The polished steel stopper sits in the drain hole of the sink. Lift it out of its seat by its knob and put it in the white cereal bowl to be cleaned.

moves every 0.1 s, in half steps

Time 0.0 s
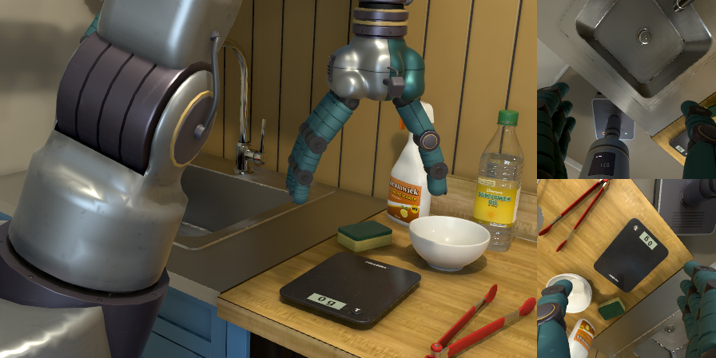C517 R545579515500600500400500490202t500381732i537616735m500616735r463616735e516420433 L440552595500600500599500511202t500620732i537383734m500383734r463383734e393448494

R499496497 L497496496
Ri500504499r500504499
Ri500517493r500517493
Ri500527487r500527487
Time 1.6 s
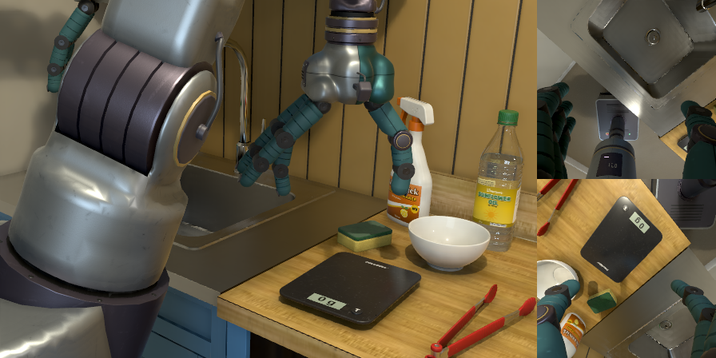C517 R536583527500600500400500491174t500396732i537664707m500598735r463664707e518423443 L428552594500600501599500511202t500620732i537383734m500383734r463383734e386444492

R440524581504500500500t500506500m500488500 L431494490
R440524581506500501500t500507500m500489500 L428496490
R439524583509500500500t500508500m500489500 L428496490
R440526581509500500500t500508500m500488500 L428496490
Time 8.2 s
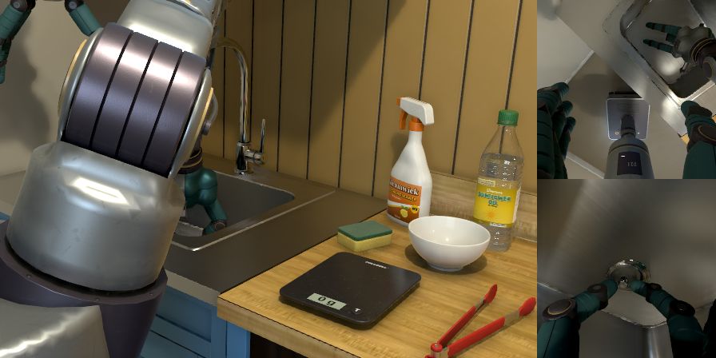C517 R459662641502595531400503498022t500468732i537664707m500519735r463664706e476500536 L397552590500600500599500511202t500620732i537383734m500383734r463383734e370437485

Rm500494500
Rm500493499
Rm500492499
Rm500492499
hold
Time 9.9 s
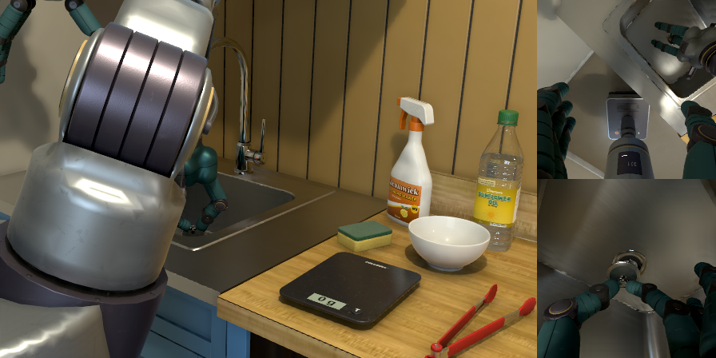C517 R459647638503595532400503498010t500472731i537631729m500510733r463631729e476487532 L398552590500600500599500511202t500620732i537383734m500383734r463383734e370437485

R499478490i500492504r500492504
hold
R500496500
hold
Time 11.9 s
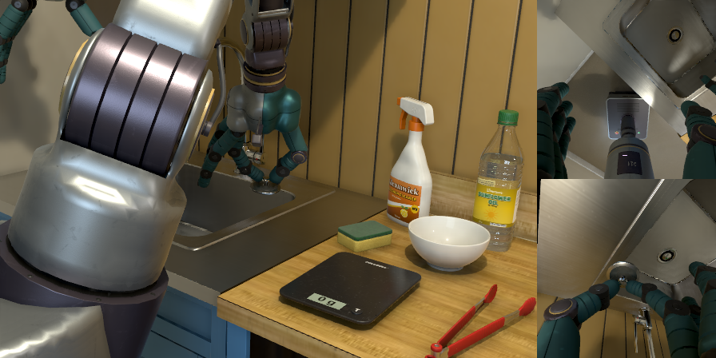C517 R503604603502591541401497511010t500472731i537625732m500510733r463625732e505441492 L398552590500600500599500511202t500620732i537383734m500383734r463383734e370437485

R582462438
R583468436497502501500
R583472436
R584474434497502501500
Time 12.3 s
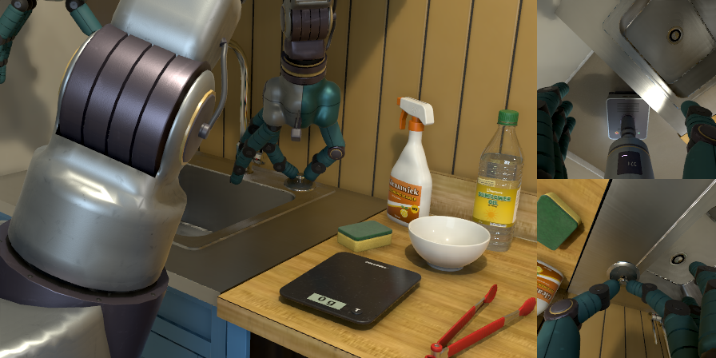C517 R524597588502591541401497512010t500473731i537625732m500511733r463625732e517436477 L398552590500600500599500511202t500620732i537383734m500383734r463383734e370437485

R585476437497502501500
R585478437496504503500
R587482436496504503500
R589484437496504503500
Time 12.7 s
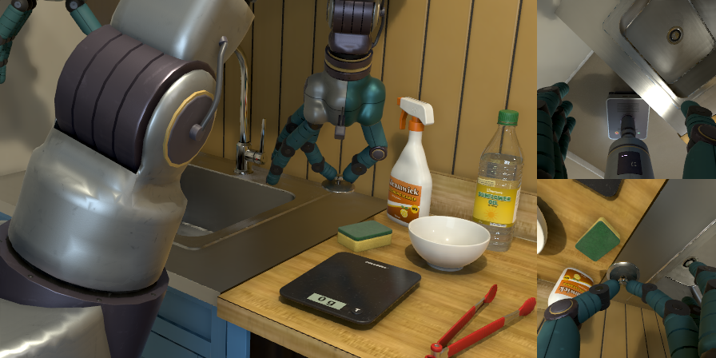C517 R543593575502592539401496515010t500473731i537625732m500511733r463625732e527434463 L398552590500600500599500511202t500620732i537383734m500383734r463383734e370437485

R589488437496506503500
R588490439498508504500
R586494438497508505500
R589494437495508504500
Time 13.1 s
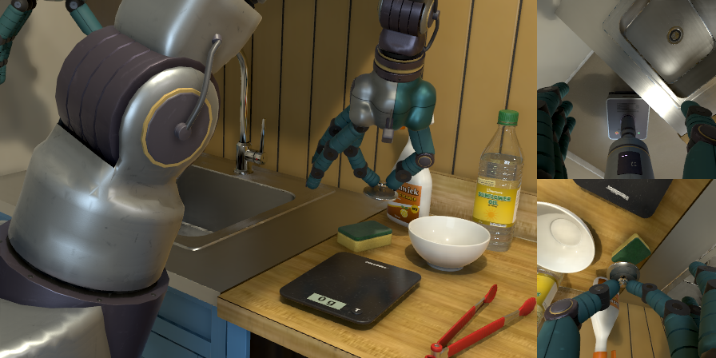C517 R560592563501593538402493519010t500473731i537625732m500511733r463625732e533434453 L398552590500600500599500511202t500620732i537383734m500383734r463383734e370437485

R588498439495508504500
R589502441496510503500
R587506440495512504500
R578506449495512504500
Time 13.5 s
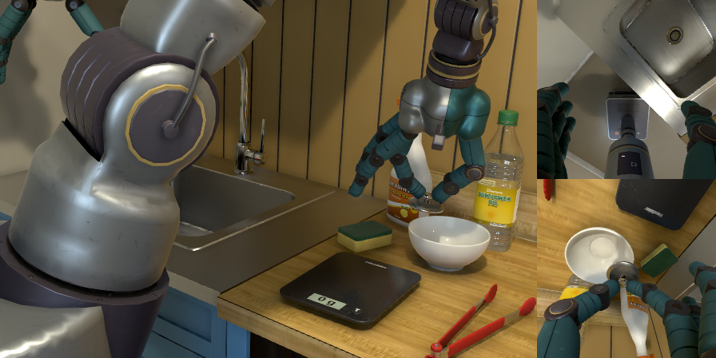C517 R581593549499594534404489527010t500473731i537625732m500511733r463625732e538435448 L398552590500600500599500511202t500620732i537383734m500383734r463383734e369437485

R565506456496510503500
R545504468497506501500
R528502479498504499500
R511500488
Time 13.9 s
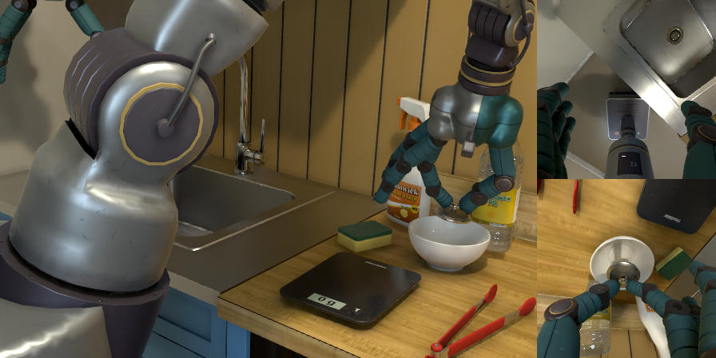C517 R591595544499594533406488531010t500473731i537625732m500511733r463625732e542438446 L398552590500600500599500511202t500620732i537383734m500383734r463383734e369437485

hold
hold
hold
hold
R497494496
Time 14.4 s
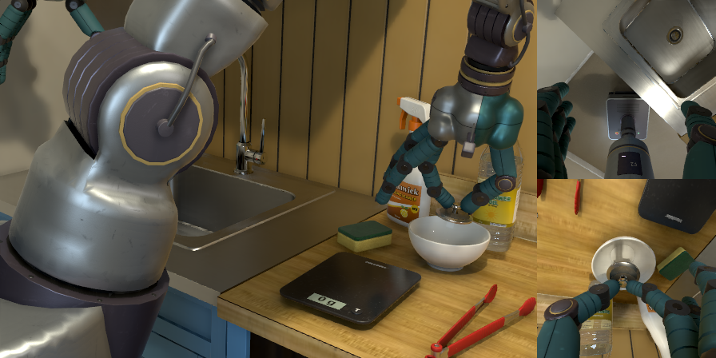C517 R591595543500594533406489532010t500473731i537625732m500511733r463625732e542438446 L398552590500600500599500511202t500620732i537383734m500383734r463383734e369437485

R497492496
R496492495
hold
hold
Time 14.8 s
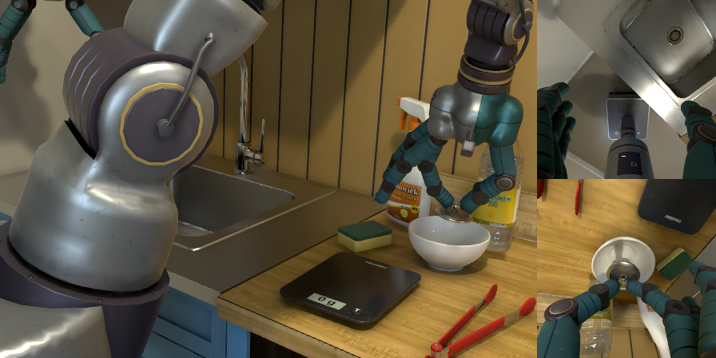C517 R591594543500594533406489532010t500473731i537625732m500511733r463625732e541437446 L398552590500600500599500511202t500620732i537383734m500383734r463383734e369437485

R497512501
R494530503
R493552505m500468484
R493562505
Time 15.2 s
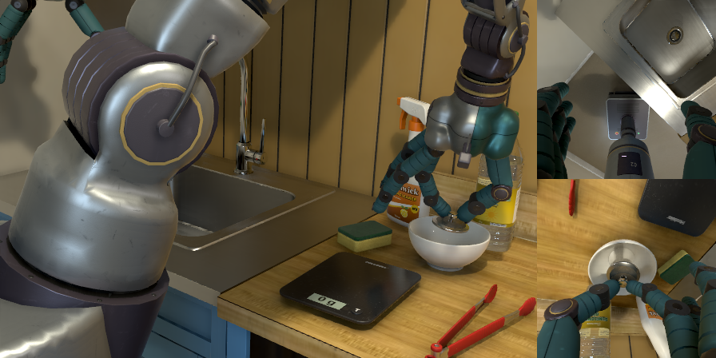C517 R590601544500595533406489532010t500473731i537625732m500511733r463625732e545441449 L398552590500600500599500511202t500620732i537383734m500383734r463383734e369437485

R492564502
R494554499
R497538496
R498524495
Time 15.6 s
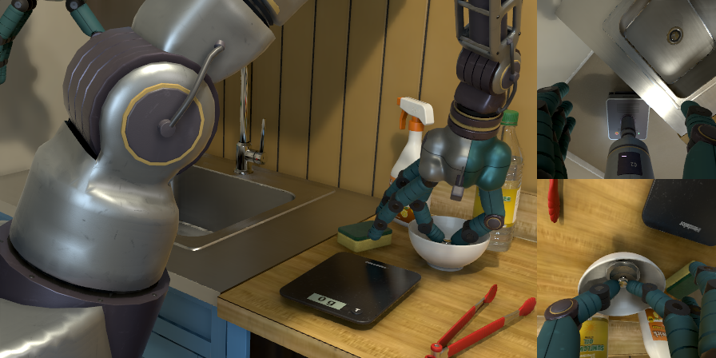C517 R589614545500595533406489532010t500473730i537625732m500511734r463625732e550447453 L398552590500600500599500511202t500620732i537383734m500383734r463383734e369437485

R497510496
hold
R499496497500502500500
hold
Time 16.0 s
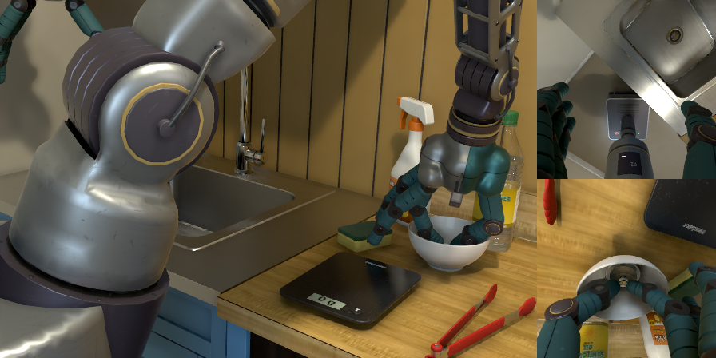C517 R589616545500595533406489532010t500473730i537625732m500511734r463625732e551448454 L398552590500600500599500511202t500620732i537383734m500383734r463383734e369437485

hold
R497498496t500517493m500475488
Rt500506498m500491497
Rt500499500m500501500
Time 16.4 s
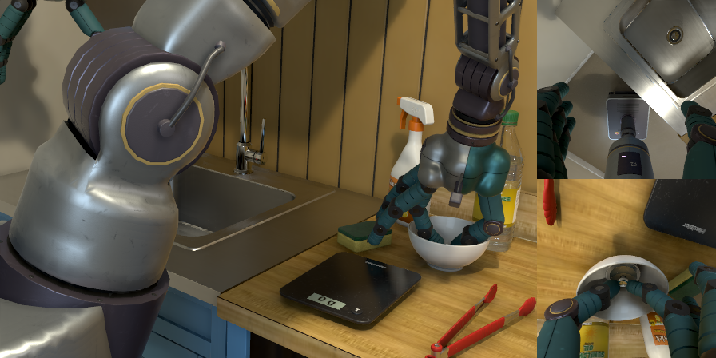C517 R589616545500595533406489532010t500473730i537625732m500511734r463625732e551448454 L398552590500600500599500511202t500620732i537383734m500383734r463383734e369437485

Rt500498500
Rt500498500m500501499
Rt500498500m500501499
Rt500497500m500503500
